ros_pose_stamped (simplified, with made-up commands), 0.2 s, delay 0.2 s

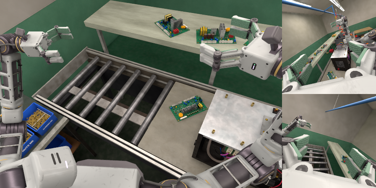R 395 -370 1641, 70 71 -7, 71 -70 10, 112. L 510 122 1567, 1 -100 -7, -100 0 -8, 112. Camera -10 -245 1932, 61 15 -78, 8 -99 -12
right_pose: {position: {x: 0.3952, y: -0.3699, z: 1.6412}, orientation: {x: -0.661, y: -0.314, z: -0.641, w: 0.231}}
right_gripper: {position: 0.1119}
left_pose: {position: {x: 0.5097, y: 0.1218, z: 1.5669}, orientation: {x: 0.497, y: -0.537, z: 0.503, w: 0.460}}
left_gripper: {position: 0.1120}

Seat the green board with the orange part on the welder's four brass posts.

right_pose: {position: {x: 0.4008, y: -0.3686, z: 1.6383}, orientation: {x: -0.665, y: -0.325, z: -0.633, w: 0.229}}
left_pose: {position: {x: 0.5092, y: 0.1192, z: 1.5611}, orientation: {x: 0.499, y: -0.537, z: 0.503, w: 0.458}}
